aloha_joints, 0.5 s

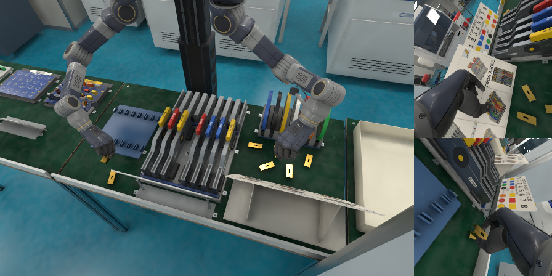R joints 53 58 -86 76 89 -56 -82, 550 -179 893, 35 -1 -94, 3 100 0, 8, tips 15 30 124, 16 63 126, 7 44 65, -9 41 58, -21 41 52. L joints 82 56 -50 77 76 -91 -69, 439 503 1003, 12 12 -99, -71 70 0, 17, tips 15 -24 124, 15 -69 125, 6 -43 74, -10 -40 66, -22 -39 60. Torso joints 641. Base. Camera 927 424 1716, -55 -23 -80, -29 95 -7
[1.439, 0.971, -0.874, 1.342, 1.322, -1.592, -1.209, 0.18, 0.015, -0.024, 0.124, 0.015, -0.069, 0.125, 0.006, -0.043, 0.074, -0.010, -0.040, 0.066, -0.022, -0.039, 0.060, 0.925, 1.018, -1.500, 1.332, 1.559, -0.981, -1.437, 0.09, 0.015, 0.030, 0.124, 0.016, 0.063, 0.126, 0.007, 0.044, 0.065, -0.009, 0.041, 0.058, -0.021, 0.041, 0.052, 0.641, 0.000, 0.000, 0.000]

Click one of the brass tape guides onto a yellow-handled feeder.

[1.439, 0.972, -0.873, 1.342, 1.322, -1.593, -1.208, 0.19, 0.015, -0.024, 0.124, 0.015, -0.069, 0.125, 0.006, -0.043, 0.073, -0.010, -0.040, 0.066, -0.021, -0.040, 0.059, 0.709, 1.066, -1.533, 1.500, 1.353, -0.889, -0.993, 0.00, 0.016, 0.041, 0.121, 0.017, 0.053, 0.123, 0.007, 0.045, 0.063, -0.010, 0.042, 0.056, -0.021, 0.041, 0.052, 0.640, 0.000, 0.000, 0.000]
